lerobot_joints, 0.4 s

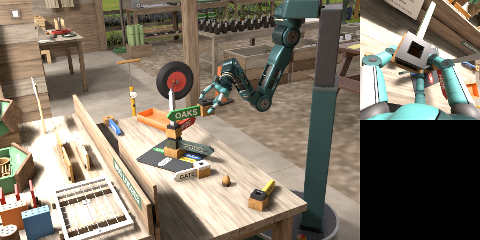R joints -40 16 133 43 -99 95, 385 360 306, 55 51 -66, 68 -73 1, 46, tips 0 -60 155, 15 9 154, -15 8 154. Torso joints 636. Base. Camera -121 1880 892, 36 -86 -38, -93 -37 -5
{"j1.pos": -40.2, "j2.pos": 16.2, "j3.pos": 132.6, "j4.pos": 42.6, "j5.pos": -98.8, "j6.pos": 94.8, "grip.pos": 31, "thumb_x.pos": 0.0, "thumb_y.pos": -59.8, "thumb_z.pos": 155.0, "index_x.pos": 14.8, "index_y.pos": 8.5, "index_z.pos": 154.3, "middle_x.pos": -14.7, "middle_y.pos": 8.5, "middle_z.pos": 153.9, "t1.pos": 635.7, "forward.pos": 0.0, "left.pos": 0.0, "turn_left.pos": 0.0}

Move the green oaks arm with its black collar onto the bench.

{"j1.pos": -42.9, "j2.pos": 5.7, "j3.pos": 122.5, "j4.pos": 54.5, "j5.pos": -94.3, "j6.pos": 71.3, "grip.pos": 21, "thumb_x.pos": 0.0, "thumb_y.pos": -26.3, "thumb_z.pos": 151.1, "index_x.pos": -0.5, "index_y.pos": 0.0, "index_z.pos": 145.6, "middle_x.pos": 1.0, "middle_y.pos": -0.3, "middle_z.pos": 145.4, "t1.pos": 635.8, "forward.pos": 0.0, "left.pos": 0.0, "turn_left.pos": 0.0}
